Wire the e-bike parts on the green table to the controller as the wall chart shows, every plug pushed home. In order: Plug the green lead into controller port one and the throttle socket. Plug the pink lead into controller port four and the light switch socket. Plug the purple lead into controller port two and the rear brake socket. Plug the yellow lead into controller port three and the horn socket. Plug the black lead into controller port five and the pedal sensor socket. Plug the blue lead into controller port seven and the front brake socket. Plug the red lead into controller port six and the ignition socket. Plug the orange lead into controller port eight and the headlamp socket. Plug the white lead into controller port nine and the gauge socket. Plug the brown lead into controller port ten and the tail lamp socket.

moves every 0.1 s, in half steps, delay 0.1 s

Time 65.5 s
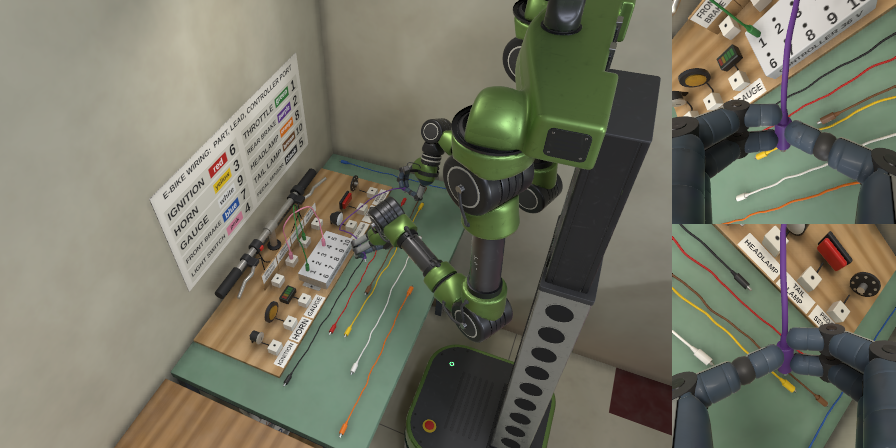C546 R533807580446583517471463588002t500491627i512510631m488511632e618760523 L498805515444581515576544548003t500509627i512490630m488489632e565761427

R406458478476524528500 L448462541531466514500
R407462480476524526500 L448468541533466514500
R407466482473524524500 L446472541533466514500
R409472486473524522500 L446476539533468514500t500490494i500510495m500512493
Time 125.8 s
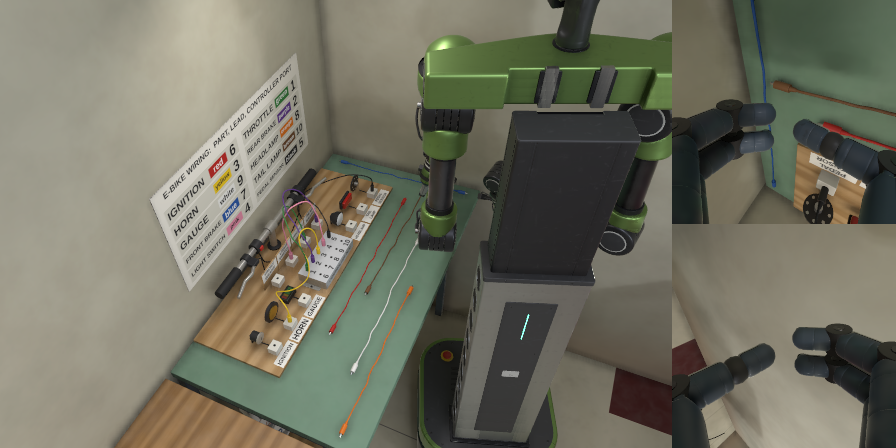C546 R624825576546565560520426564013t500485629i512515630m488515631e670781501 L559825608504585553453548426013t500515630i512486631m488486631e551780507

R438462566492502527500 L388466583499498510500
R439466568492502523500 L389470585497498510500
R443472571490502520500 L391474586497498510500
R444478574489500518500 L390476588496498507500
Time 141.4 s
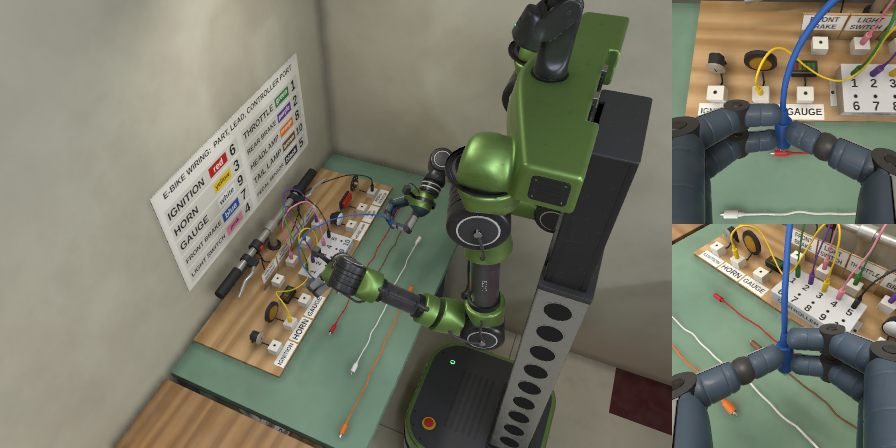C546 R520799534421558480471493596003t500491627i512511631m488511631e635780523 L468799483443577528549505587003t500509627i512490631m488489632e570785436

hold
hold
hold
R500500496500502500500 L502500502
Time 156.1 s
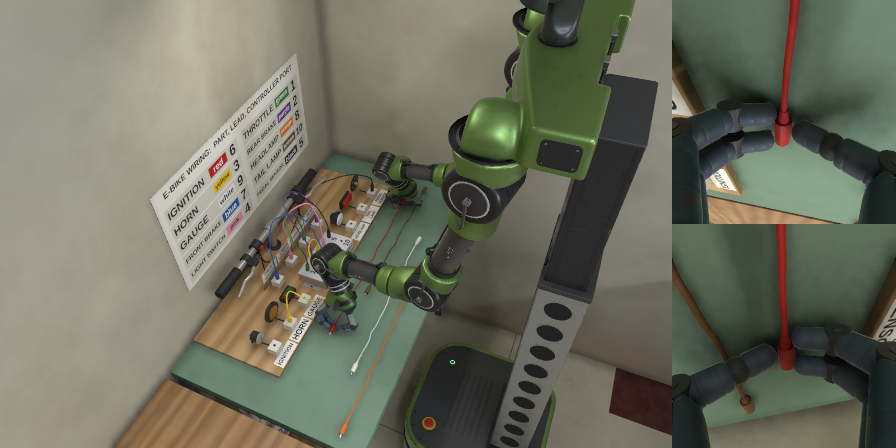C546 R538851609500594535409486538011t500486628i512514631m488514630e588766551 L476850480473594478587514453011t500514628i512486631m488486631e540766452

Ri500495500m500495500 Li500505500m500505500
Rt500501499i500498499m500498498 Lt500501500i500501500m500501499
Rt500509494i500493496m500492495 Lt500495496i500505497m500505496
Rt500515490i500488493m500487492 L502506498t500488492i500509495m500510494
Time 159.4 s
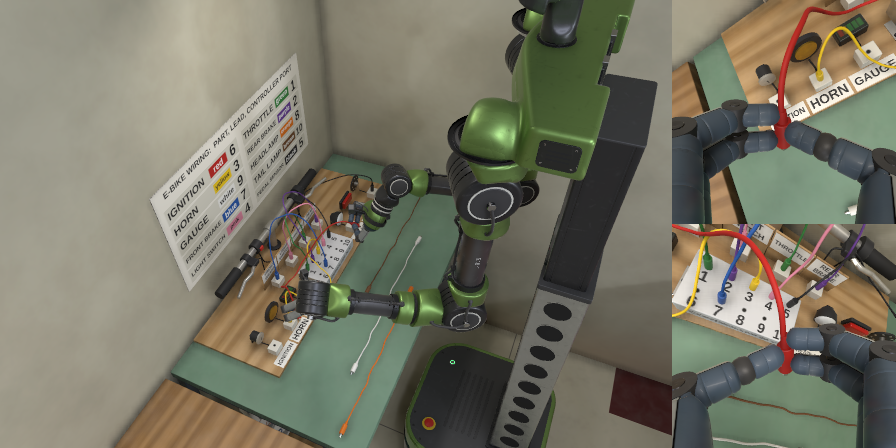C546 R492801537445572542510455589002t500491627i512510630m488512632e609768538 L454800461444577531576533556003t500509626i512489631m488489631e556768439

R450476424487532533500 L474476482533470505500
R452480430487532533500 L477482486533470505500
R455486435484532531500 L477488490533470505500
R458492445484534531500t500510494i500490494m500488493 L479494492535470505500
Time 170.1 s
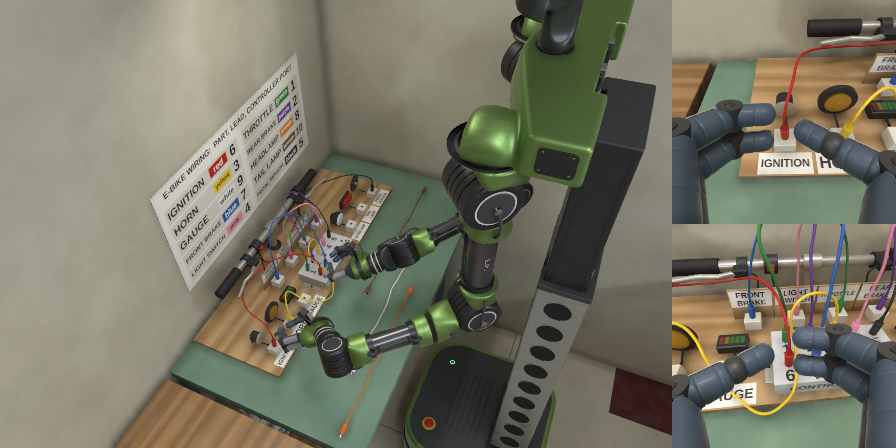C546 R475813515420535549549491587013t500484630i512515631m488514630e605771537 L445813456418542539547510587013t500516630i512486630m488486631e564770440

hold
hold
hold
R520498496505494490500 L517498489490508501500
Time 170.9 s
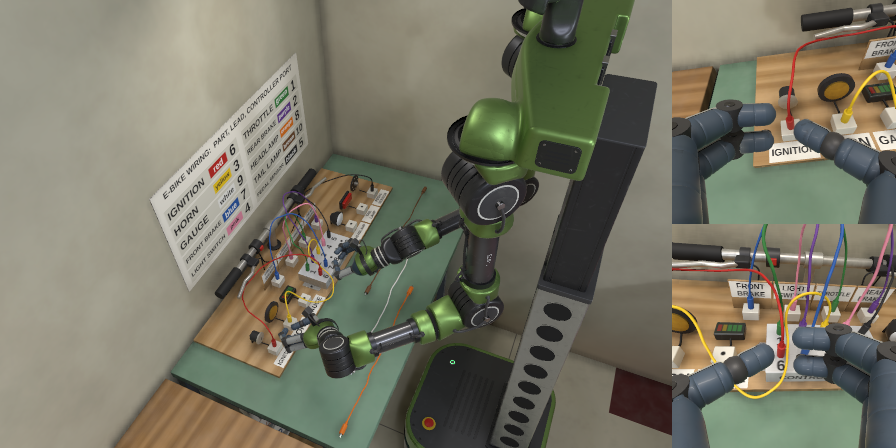C546 R481811514421541545541481589013t500484630i512515631m488514630e608768539 L450811452422546542555520581013t500516630i512486630m488486631e565768441

R565506487517470463500 L552510442460530501500
R567510489517468461500 L549512440460528499500
R570510492517470461500 L547514436460528499500
R570512494519470462500 L547516434458528497500
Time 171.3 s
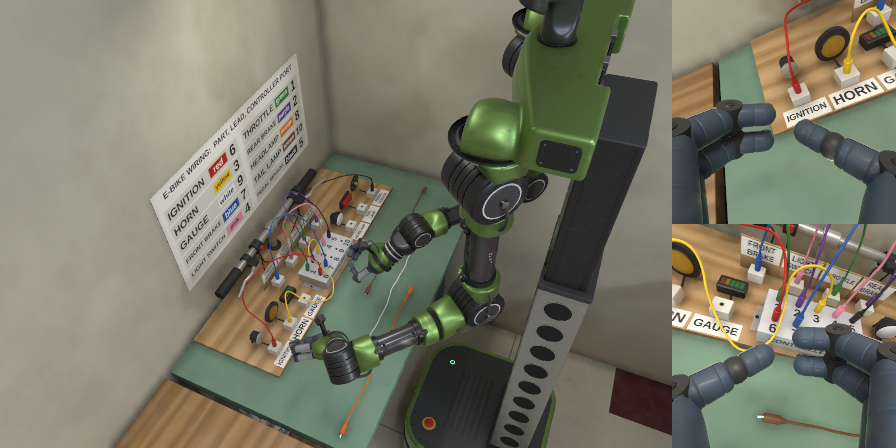C546 R491813512424554537520465592013t500484630i512515631m488514630e615768542 L458813443428554543567537565013t500516630i512486630m488486631e565768442

R570516496519470462500 L545518432458528497500
R570518498519472462500 L543520432458526495500
R568520501517472463500 L541522435458526495500
R568522503517472463500 L537524435458526495500
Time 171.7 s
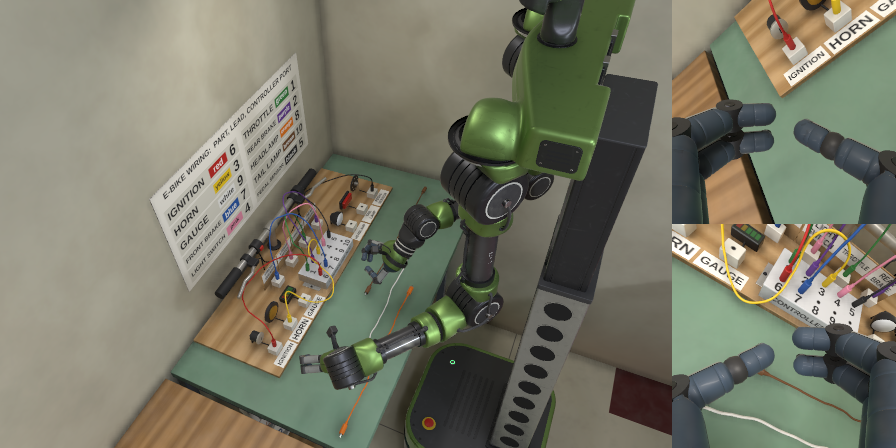C546 R503816511431566531496454589013t500484630i512515631m488514630e619767544 L465816432435565540576549543013t500516630i512486630m488486631e564768442

R566524503517472463500 L535526437457526493500
R564526503519472460500 L533526437455526493500
R560528503519472460500 L531528439455526493500
R558530503519472460500 L530530443457526491500
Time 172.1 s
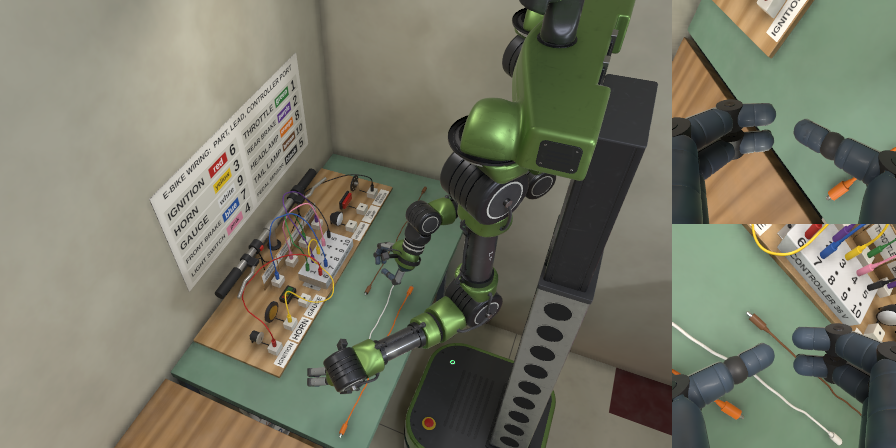C546 R514820511442577528471449581013t500484630i512515631m488514630e621767544 L471821421443576532582554518013t500516630i512486630m488486631e564768442

R556532504519472462500 L528532448457524491500
R554534502519472462500 L526532452457524489500
R550536502517472463500 L525534456457524489500
R546538502517472461500 L523534460457526489500
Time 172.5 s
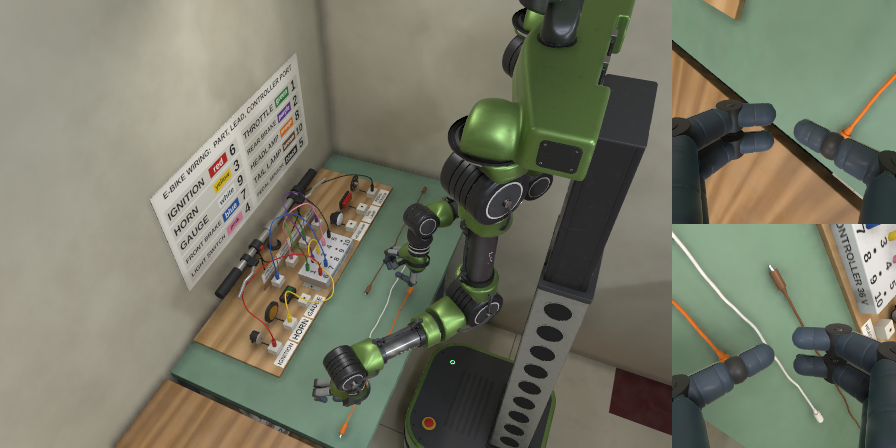C546 R523826511455585528448449569013t500484630i512515631m488514630e619767544 L475827412451585520586551493013t500516630i512486630m488486631e564768442

R542538503517472461500 L521536464459526489500
R538540501519472460500 L520538470459526487500
R532542499519472462500 L518538474459524487500
R526542498519472462500 L515538481459524487500
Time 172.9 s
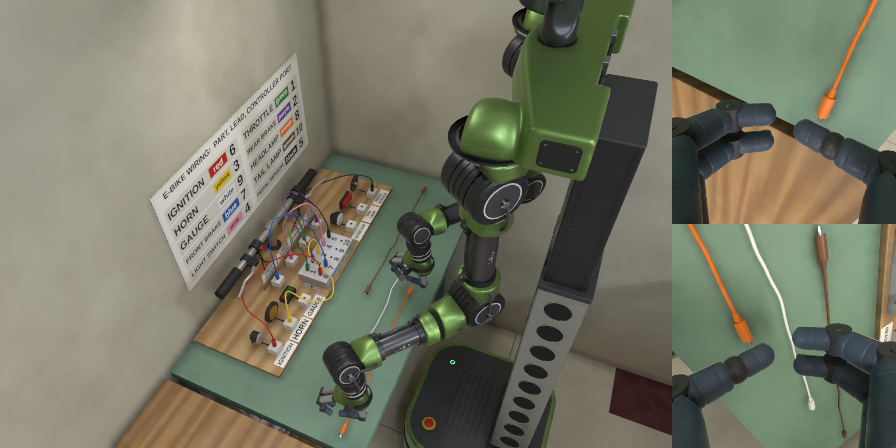C546 R531833512469590530427457554013t500484630i512515631m488514630e613768542 L479833406459591507586541469013t500516630i512486630m488486631e565768442

R520544496519472462500 L513540487459524487500
R514534497514478469500 L509532493467520489500
R510522499509486481500
L502506500492506497500
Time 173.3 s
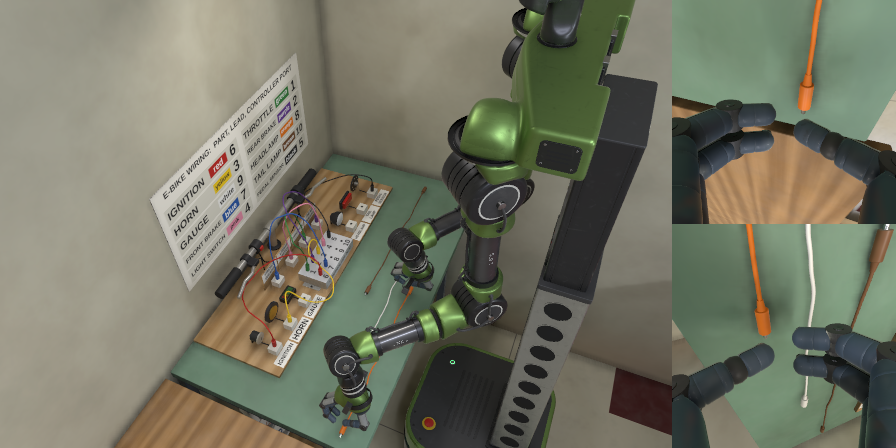C546 R534840511483592536413469538013t500484630i512515631m488514630e605768537 L481840403465593492583527451013t500516630i512486630m488486631e567768442

L502500500
hold
R502498500
R502504498500502496500 L504504502498498500500
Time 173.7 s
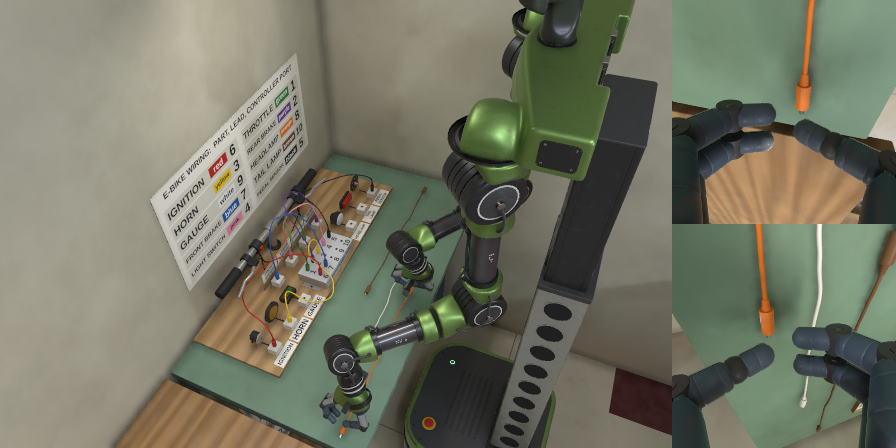C546 R534840511484592536412470536013t500484630i512515631m488514630e603768537 L481840403466594490582525449013t500516630i512486630m488486631e567768441

R499524492499506484500 L512522505488494497500
R499542488500508472500 L519542509481488493500
R499546490498510472500 L519548507481488491500
R502540494496508478500 L510542503487492491500
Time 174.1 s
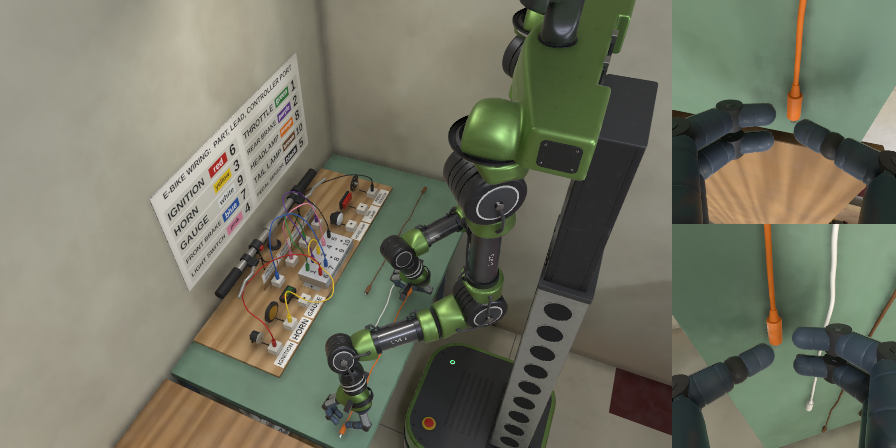C546 R534843510491593536411476538013t500484630i512515631m488514630e599768534 L482843403468593485584521451013t500516630i512486630m488486631e567768441

R502534498495504488500 L504534502493496492500
R502528500 L504526502
R502518502 L504516502
hold
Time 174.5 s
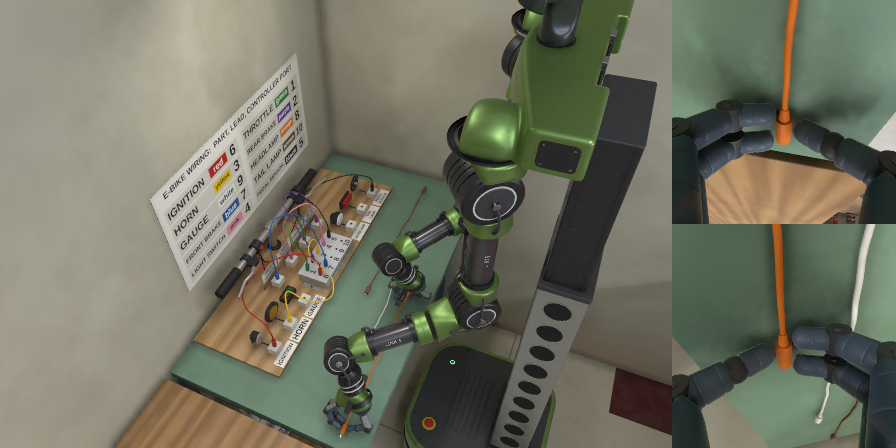C546 R534850510502594535410486542012t500485629i512515631m488514630e592767532 L483850403473594478587514453013t500515629i512486630m488486631e564768440

hold
hold
Rt500504501i500495500m500495500 Lt500496501i500505500m500505500
hold
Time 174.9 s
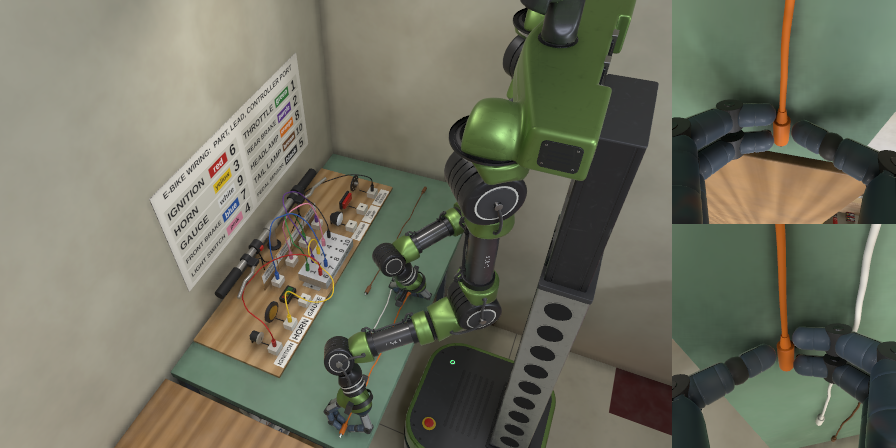C546 R534851509502594534410486542011t500485628i512515631m488514630e591767531 L483850403473594478587514453011t500514628i512486630m488486630e563768440

Ri500495500 Lm500505500
R502504502t500499501i500500501m500499500 Lt500501500i500500501m500501499
Rt500506496i500495497m500494496 Lt500494496i500504497m500506496
Rt500512492i500490495m500489494 Lt500488491i500509494m500510493
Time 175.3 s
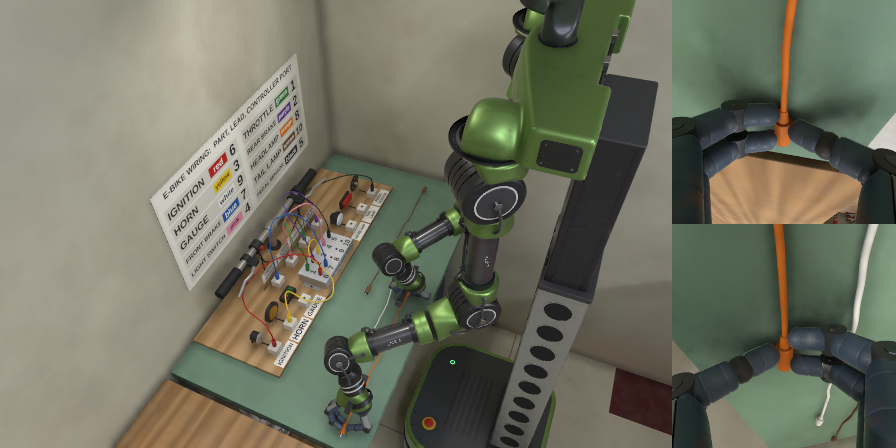C546 R534851510501594534410486542006t500488629i512512631m488511631e591767531 L483850404473594478587514453006t500512629i512489630m488488631e563768440

Rt500516488i500487492m500486491 Lt500485489i500512493m500513492
Rt500514490i500487493
R504500500 L504498500t500487492
R506490500502498504500t500513492 L506488500502502504500
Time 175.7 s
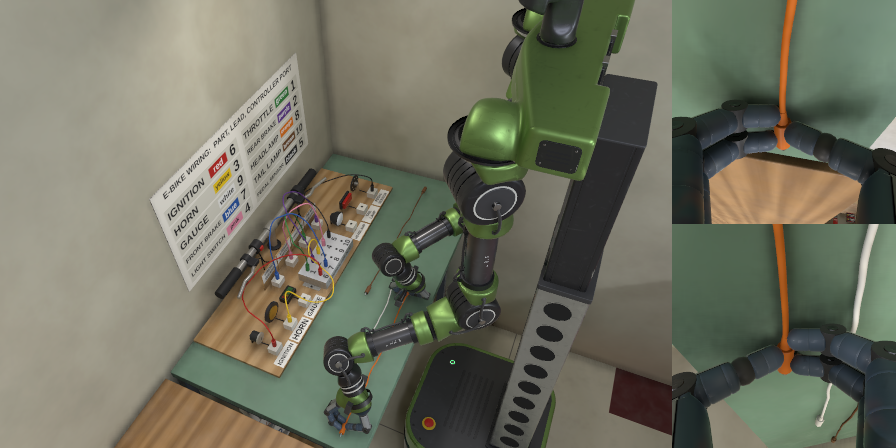C546 R534851510501594534410486542003t500491626i512511629m488511631e592767531 L483851404473594478587514453003t500509626i512489629m488488631e563768440

R506476502503500508500 L508476505505500508500
R505456512499508516500t500511493i500489494m500487492 L512462531513490513500t500489494i500510495m500512493
R504440524494518525500t500509496i500492496m500490494 L517452561523478514500t500492496i500508496m500510494
R503430536488526529500 L521446591529468514500
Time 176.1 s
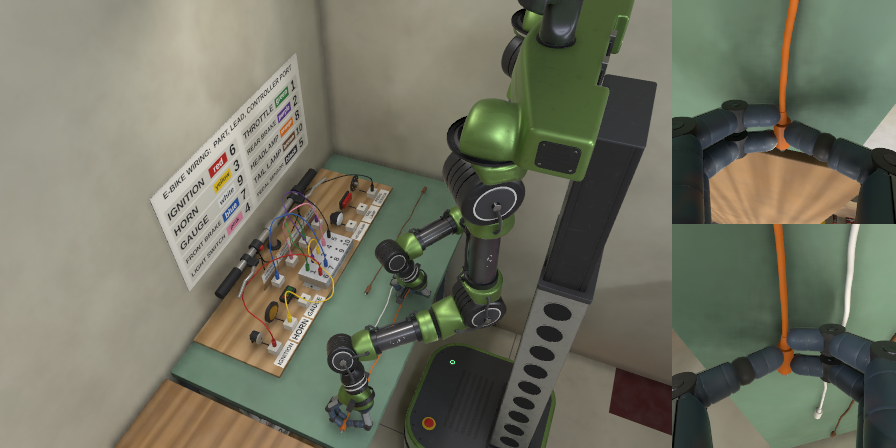C546 R534847510497594535412481543003t500491626i512511630m488511631e595768533 L484847406469593482587520456003t500509626i512489630m488488631e567768441

R501428542486528531500t500509495i500491495m500489494 L522442607533464511500t500491495i500509495m500511494
R498428546484530531500t500511493i500489494m500487493 L523440617533464509500t500490494i500511494m500512493
R494430549486530531500t500512492i500488493m500486492 L522440623533464509500t500488492i500512493m500513492
R490430553486530529500t500513491i500487493m500485491 L520442627533464507500m500514491
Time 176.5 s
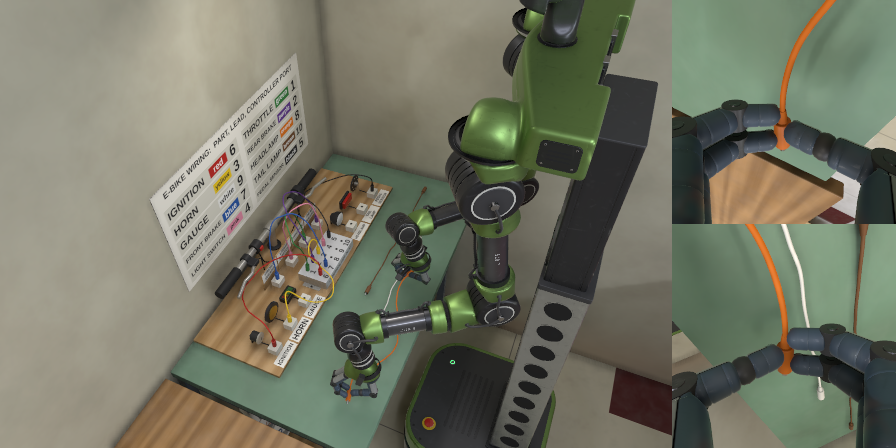C546 R534835517486595528424471559002t500491627i512511630m488511632e608768539 L488838423465593491592532478003t500509626i512489630m488488631e575767441

R488430555486528529500 L518442631531466508500i500512493
R487432559486528531500 L518444631531466508500
R485434559486528531500 L517444633529466508500
R481436562486530531500 L517444633529466506500
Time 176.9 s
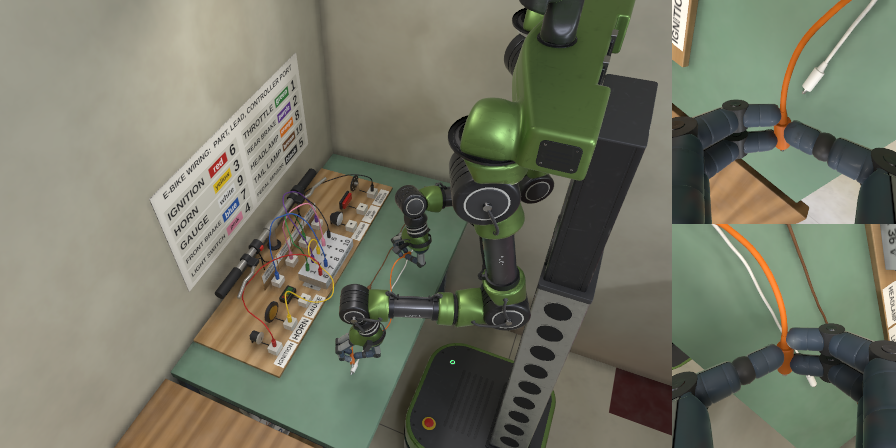C546 R531824526474594524441465573002t500491627i512510631m488511632e619767541 L490828445462592499592538503003t500509626i512489630m488488631e580766437

R479438564486530531500 L515444633529466508500
R477440564486530531500 L511446634529468508500
R475442566486528531500 L509448634529468508500
R473446564486530531500 L509448636529466510500
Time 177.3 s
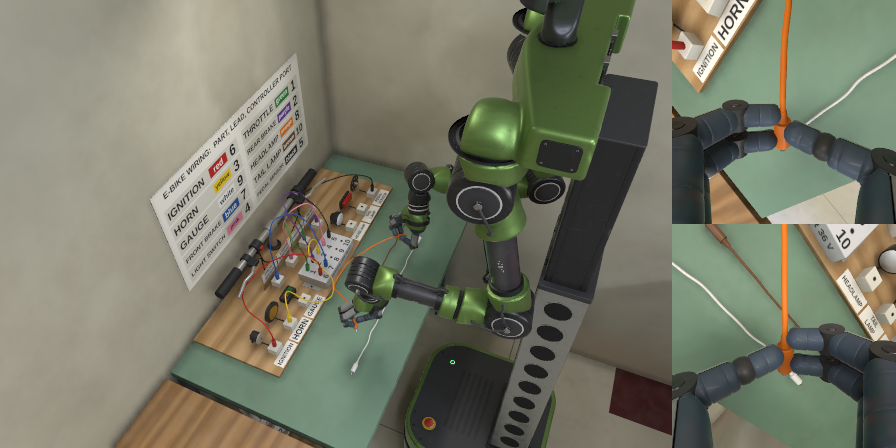C546 R527813537462590521461463584002t500491627i512510631m488511632e627766538 L492819467457590504588540526003t500509626i512489630m488488631e582765431

R469450567486530531500 L507448636529466510500
R467454565486530529500t500512492i500489493m500487491 L505448638529464512500
R467456565486530531500t500510494i500490494m500488493 L501450636531464514500
R465460565486530531500t500511493i500489494m500487492 L499452635531464516500
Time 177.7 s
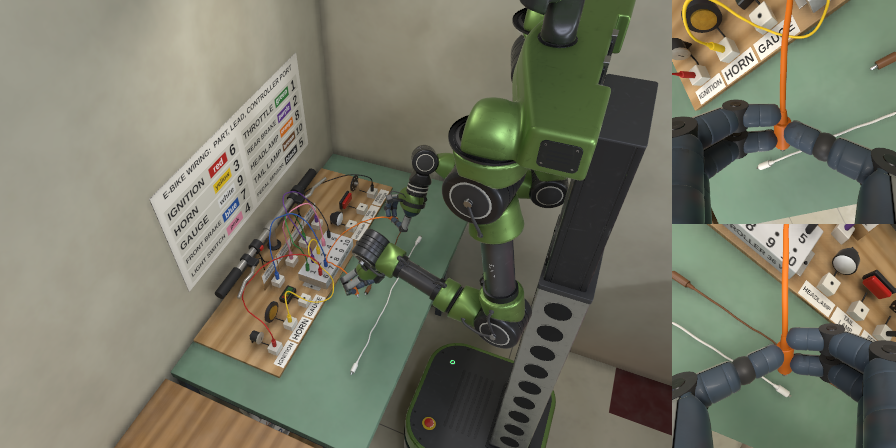C546 R522805547450584521482466592002t500491627i512510631m488511632e629765533 L493811489451587508578540549003t500509626i512489630m488488631e577765426

R465462563488530531500t500509495i500491495m500489494 L496454631533464517500
R463466561488528531500 L494456625533464517500
R461470559486528531500 L491460617534464519500
R458478557486528531500m500489493 L486464607534466521500
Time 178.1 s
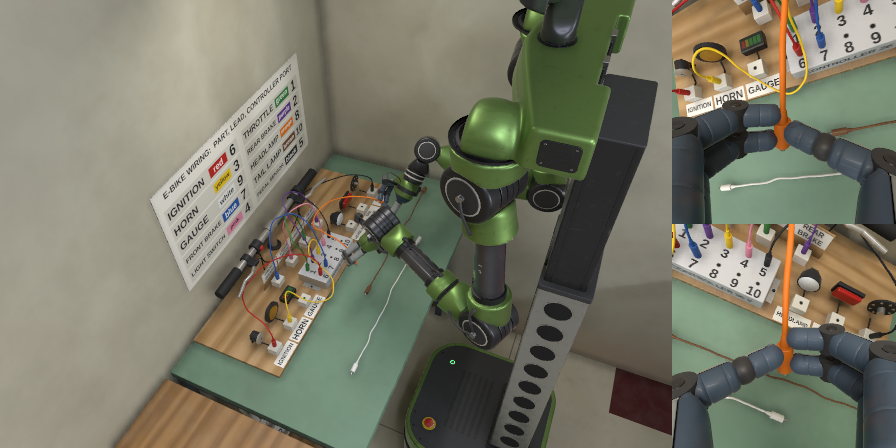C546 R515799558440576524503472596002t500491627i512510631m488511632e628765529 L492803510441580511562536570003t500509626i512489630m488488631e569767426

R458482553486530531500 L484470600534468523500
R458488549486530531500 L481474588534468523500
R456492548486530531500t500510494i500490494m500488493 L478476580534470525500
R455498544484530531500t500512492i500489493m500487492 L477480568534470525500
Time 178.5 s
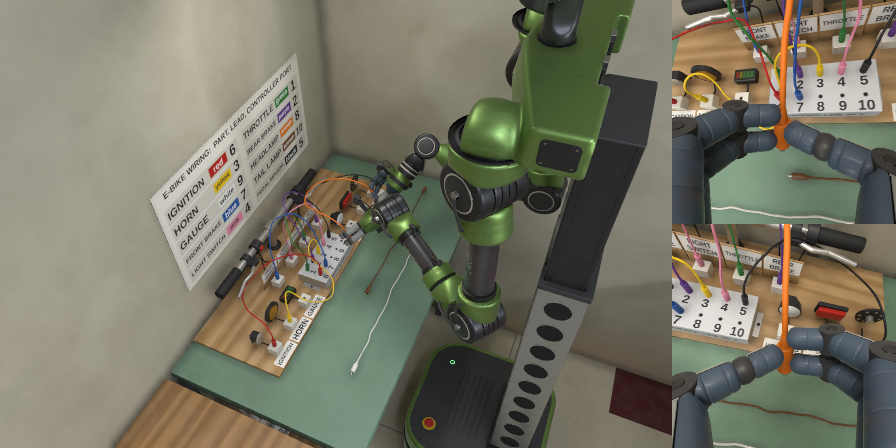C546 R508796567432567529523482596002t500491627i512510631m488511632e626766528 L489798526429570512542528586003t500509626i512489630m488488631e563768430

R455508540488526531500t500513491i500488492m500486491 L478484556532474526500
R460530529497518534500t500514490i500487492m500485490 L487490537524484518500
R466556523507510538500 L493494519
R471580516515504539500t500514491 Lt500489493i500511494m500513492
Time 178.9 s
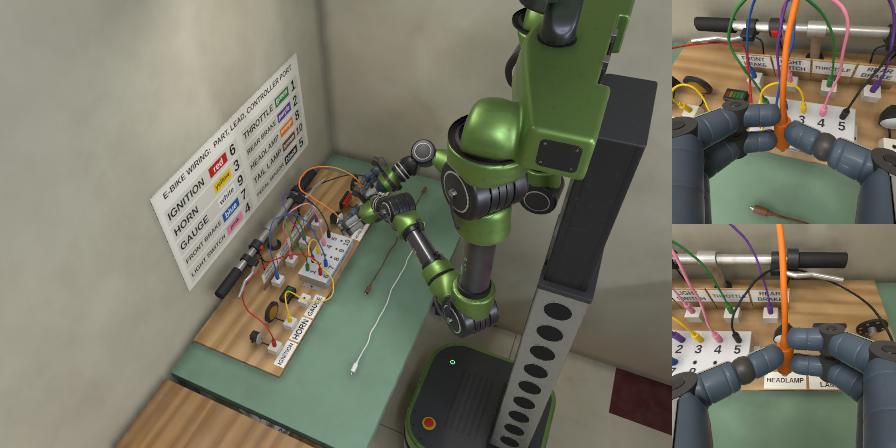C546 R500798574425556535538493592002t500491627i512510631m488511632e624766528 L485796535420559512527518595003t500509626i512489630m488488631e560768433

R475596514517502537500 Lt500492496i500508496m500510494
R475606512517500535500
R475610512517500533500
R475610512516500531500 Li500509495
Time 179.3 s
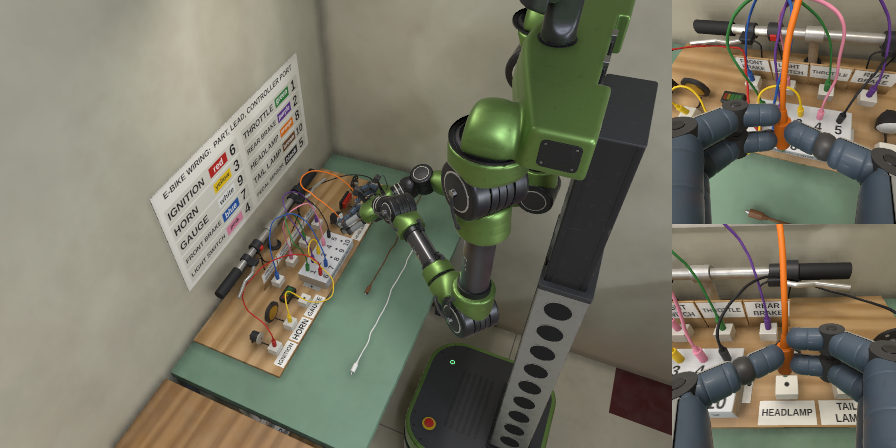C546 R495813576416536540540494591002t500491627i512510631m488511632e622767529 L485796535419558512527517595003t500509627i512489630m488488631e560768433

R477602512514502529500
R483580511512502519500
R489552509
R494526504
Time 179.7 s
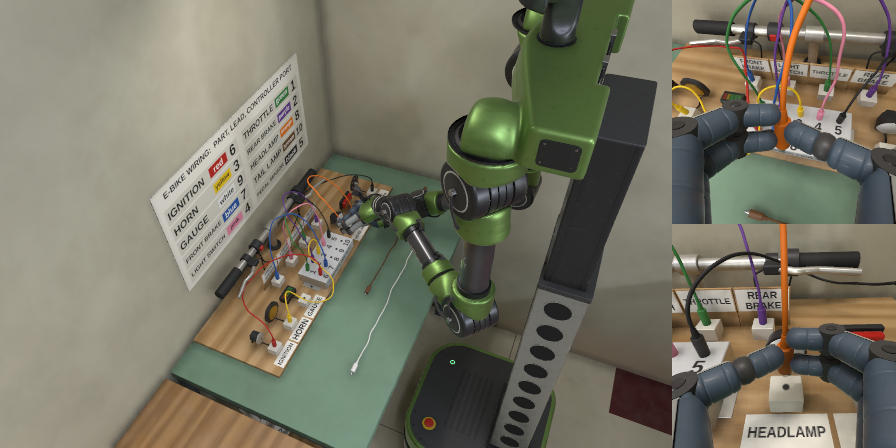C546 R491828578412521542542493591002t500491627i512510631m488511632e611768535 L485796535419558512527517595003t500509627i512489630m488488631e560768433

R498510500t500510494i500490494m500488493
Rt500509495i500491495m500489493
hold
hold
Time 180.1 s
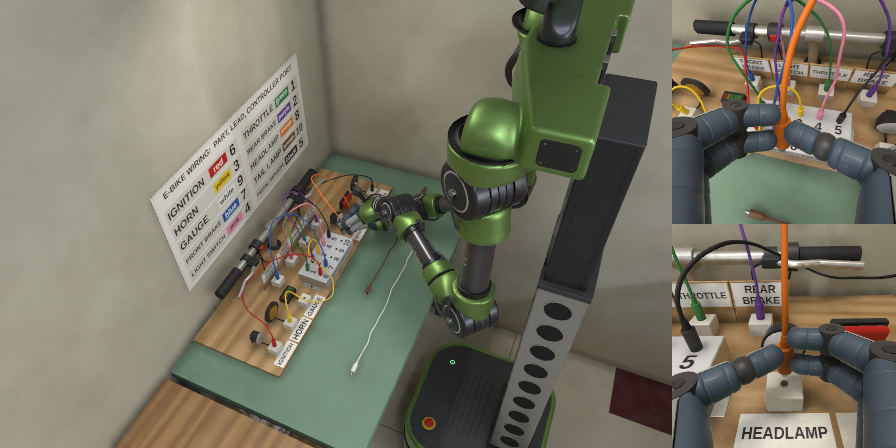C546 R490831579412519543542492590002t500491627i512510631m488511632e608768537 L485796535419558512527517595003t500509627i512489630m488488631e560768433

hold
hold
R500498498
R500498496 L500498496
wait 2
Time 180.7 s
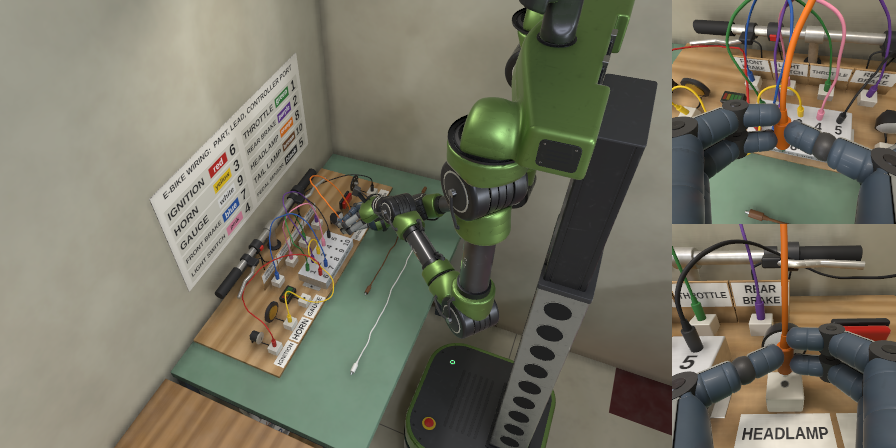C546 R490831579412520543542492590002t500491627i512510631m488511632e608768537 L485796535419558512527517595003t500509627i512489630m488488631e560768433

L502500498
hold
hold
R500510500
R500518500502498500500
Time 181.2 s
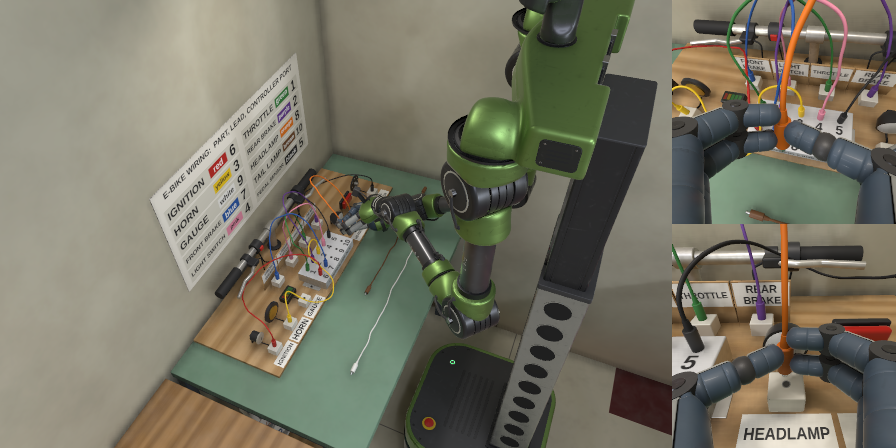C546 R490831579412519543542492590002t500491627i512510631m488511632e608768537 L485796535419558512527517595003t500509627i512489630m488488631e560768433

R500524500
R500522500
R502522500
R502518500
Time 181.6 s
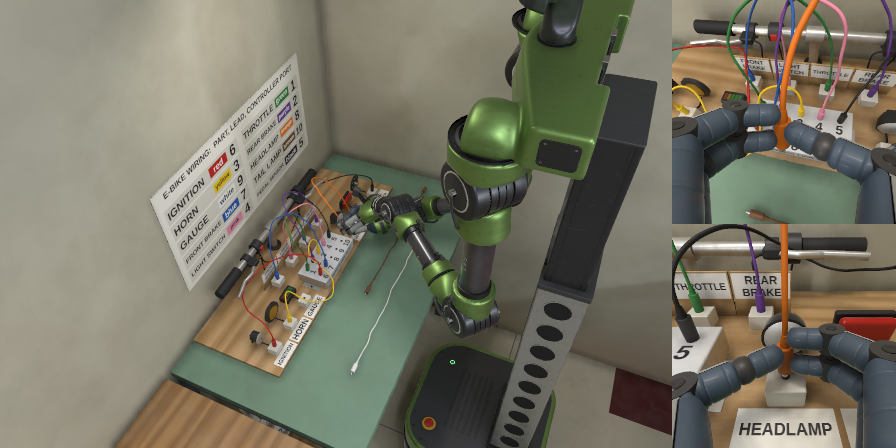C546 R489835579411519542541491591002t500491627i512510631m488511632e605768539 L485796535419558512527517595003t500509627i512489630m488488631e560768433

R504520498t500510494i500490494m500488493
R506522498t500512493i500489493m500487492
R508526497t500513491i500488492m500486491
R510528497t500514491m500485491
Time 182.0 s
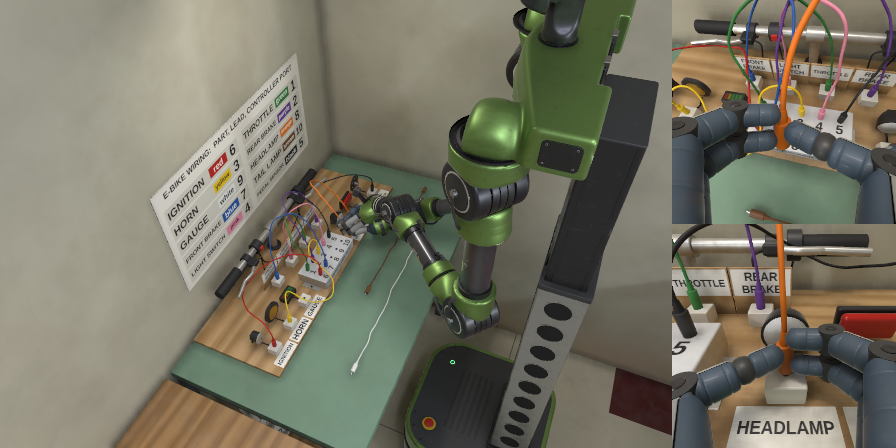C546 R489837579411518542541491591002t500491627i512510630m488511632e603768540 L485796535419558512527517595003t500509627i512489630m488488631e560768433

R510526497
hold
hold
hold
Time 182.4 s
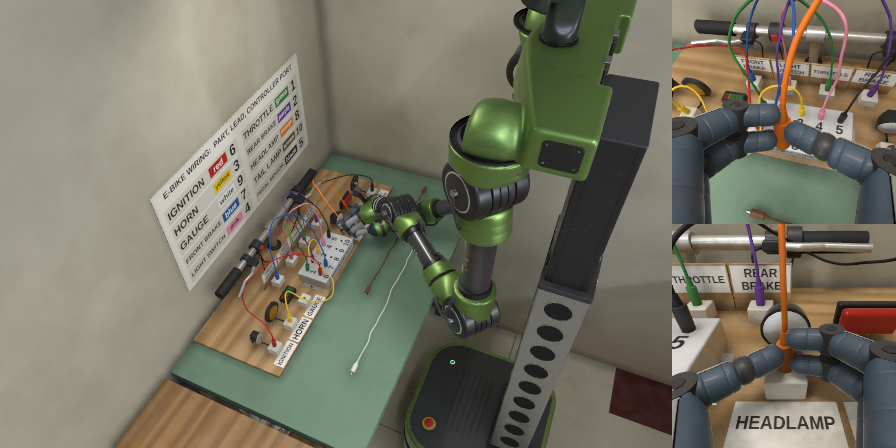C546 R490838579411518542541491591002t500491627i512510630m488511632e602768541 L485796535419558512527517595003t500509627i512489630m488488631e560768433

hold
hold
R504510498t500512492i500489494m500486491
R502500498t500505497i500495497m500493495
Rt500496501i500501500m500500498
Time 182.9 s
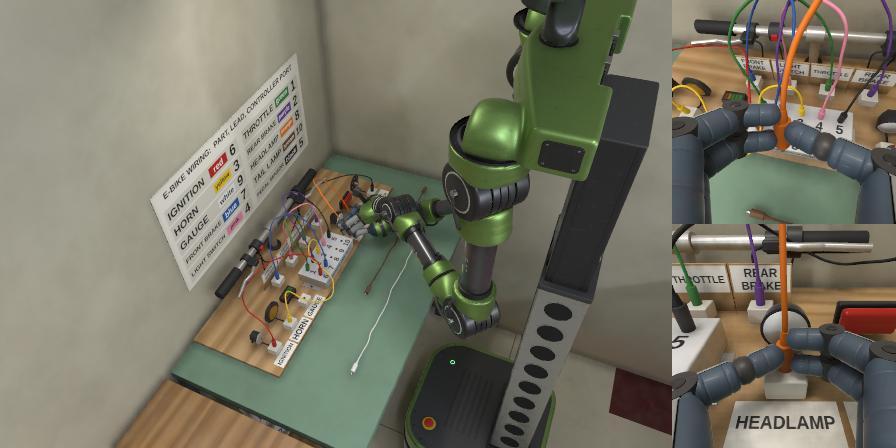C546 R490838579411518542541491591002t500491627i512510630m488511632e602768541 L485796535419558512527517595003t500509627i512489630m488488631e560768433

R508496495t500493503i500504501m500503499 L498500502502500500500
R527476486t500492503i500504501m500503499 L496508504508508505500
R550452474t500494503i500504501m500503499 L492520507517518511500
R564426469498500494500t500498501m500501500 L489538507524522518500
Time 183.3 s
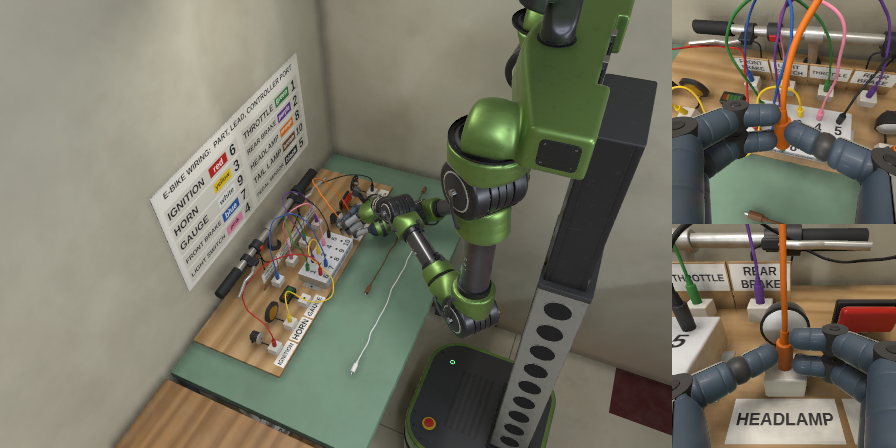C546 R491837578411520542541491591010t500486629i512513630m488513631e605768539 L484796536419557514527516595003t500509627i512489630m488488631e561768433

R564414469495500486500i500501500 L485550507528520522500
R545416482490500479500t500501499 L482560505528512524500t500490494i500510494m500512493
R524428496488500473500i500499500 L481566508526508524500t500488492i500511493m500513492
R509448507488502475500 L478576506522498524500t500487491i500512492m500514491
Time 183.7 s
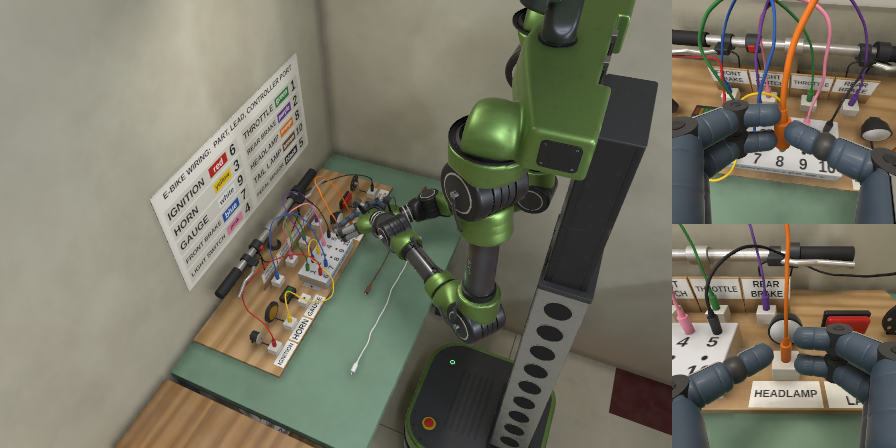C546 R500825573413526541540491591014t500484630i512515631m488514631e621767529 L482803538416545530537506593003t500509627i512489630m488488631e563768429

L474584506516490527500t500490494i500510494m500512493
L475586508510482529500t500492495i500509495m500511494
L479582510500476530500
R502498500 L482572505494474525500t500491495
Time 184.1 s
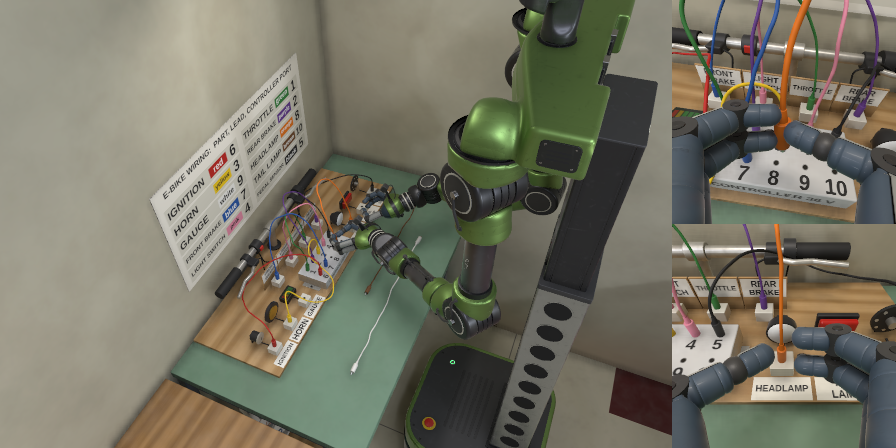C546 R501819574417538540540492591013t500484629i512514631m488514631e625766527 L478814539411531533535501594003t500509627i512489630m488488631e560768434

L484560499491480517500
L488544497
L492524499
hold
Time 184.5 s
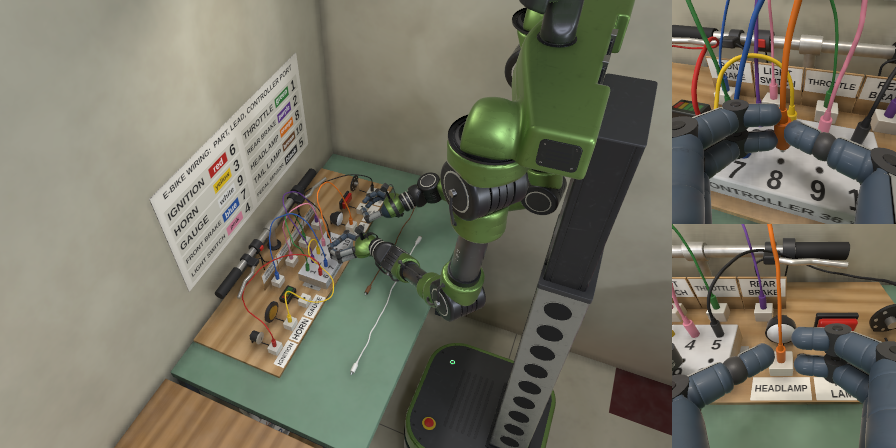C546 R501819575417538540540492591012t500484629i512514631m488514631e625766527 L474827540404519520522507597003t500509627i512489630m488489631e555768446

hold
hold
hold
L500510500498500498500
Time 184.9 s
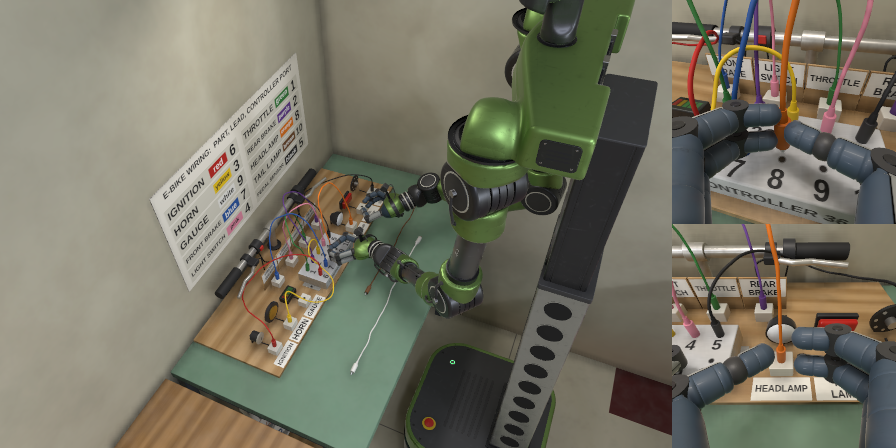C546 R501819575417538540540492591012t500484629i512514631m488514631e625766527 L474828540404519520521508597003t500509627i512489630m488488631e554768447

L500520498498502496500
L500524498
L500522498
L500520498
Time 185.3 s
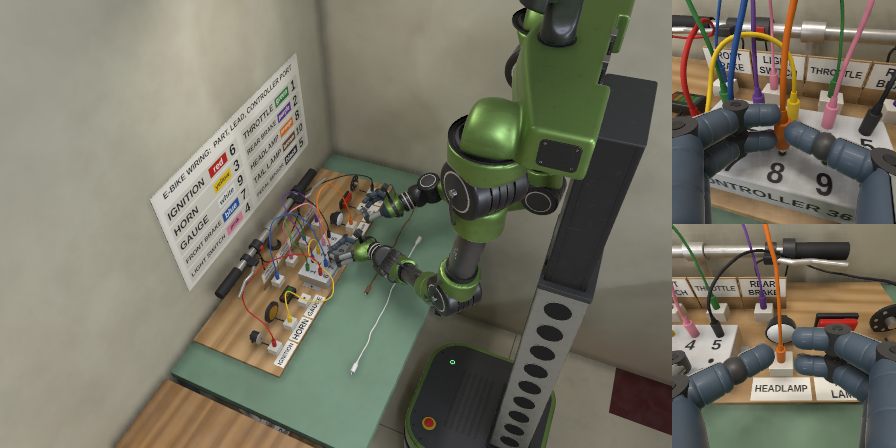C546 R501819575417538540540492591012t500484629i512514631m488514631e625766527 L473831540404521520522508597003t500509627i512489630m488488631e553768448

L502518498
L504518496
L506522496t500489493i500511494m500513492
L506524494t500488492i500512493m500514491
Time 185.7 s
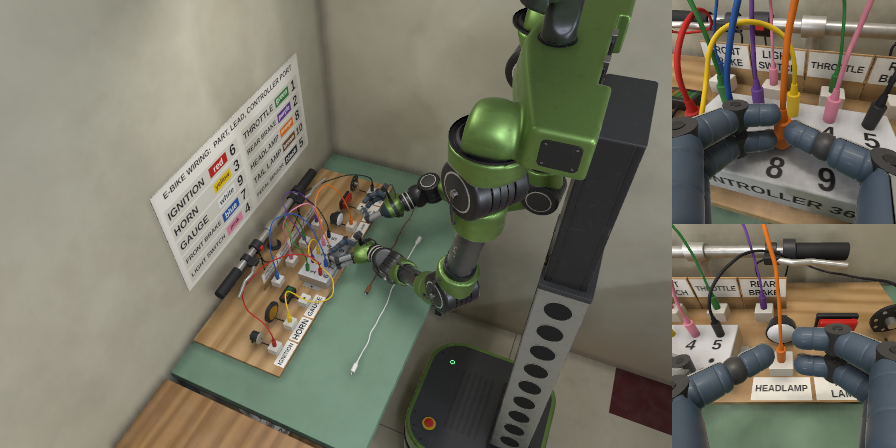C546 R502819574417538540540492591012t500484629i512514631m488514631e625766527 L473833540404520520522508597003t500509627i512489630m488488632e552767450

L508528493t500487491
Li500513493m500515490
L508520493498500498500
hold
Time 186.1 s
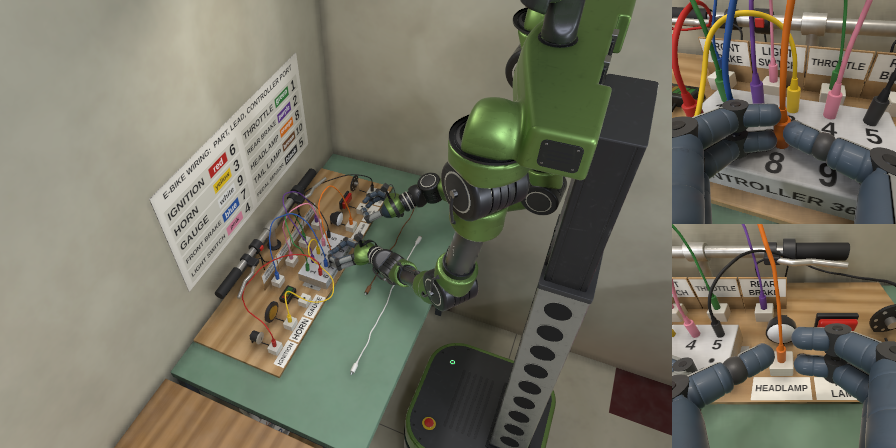C546 R502819574417538540540492591012t500484629i512514631m488514631e625766527 L473835540404519520522508597003t500508627i512489630m488488632e551767452

hold
hold
L504510496t500489493i500511494m500514492
L502502498t500496498i500506497m500508495
L504500500t500504502i500499500m500500498
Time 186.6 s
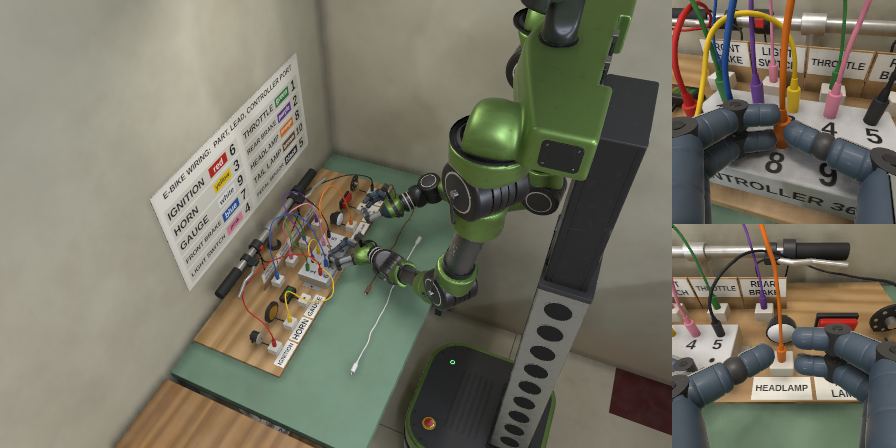C546 R502819574417538540540492591012t500484629i512514631m488514631e625766527 L473835540404519520522508597003t500508627i512489630m488488632e551767452

R502498498500498498500 L508496499t500507503i500496501m500498499
R512494495505492492500 L520480496502502496500t500508503i500496500m500497498
R523492490509486483500 L534460493504506494500
R533490487514482477500 L539448491505514486500t500502501m500499500
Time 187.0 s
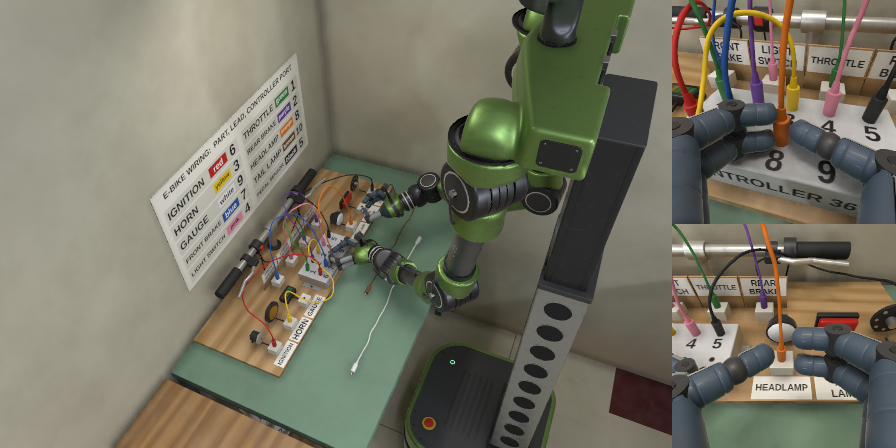C546 R502819574417539539539491592012t500484629i512514631m488514631e625766527 L474834540404521520523508597010t500514629i512486631m488487631e553768450

R539490485516480473500 L535446489502522478500
R541492487516480473500 L529448488498522470500t500499500i500501500
R539494489516480473500 L529448490489520469500
R539498491516480473500 L532450493481514467500
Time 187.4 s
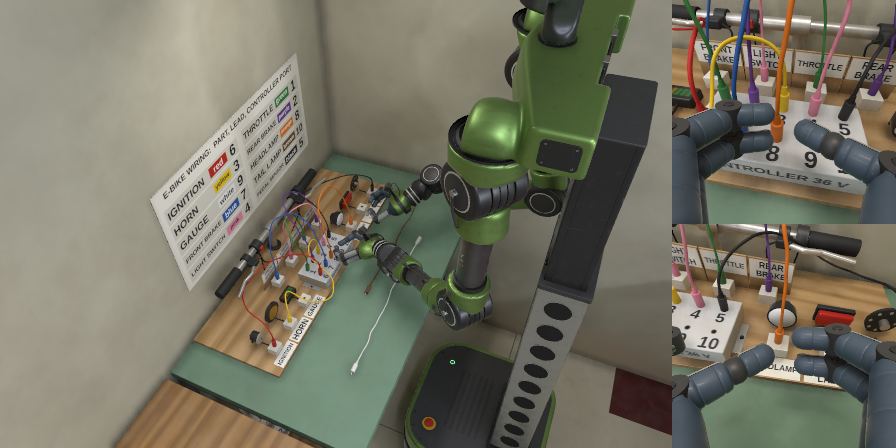C546 R507817572418546534528480594012t500484629i512514631m488514631e627765524 L480827539409529529531504595014t500516630i512485630m488485631e559768437

R539500491516478473500 L531454491474508470500
R539502491516478473500 L528464478466508477500
R540502493516478473500 L527476460463514483500
R539502491516480473500 L526484446463524489500
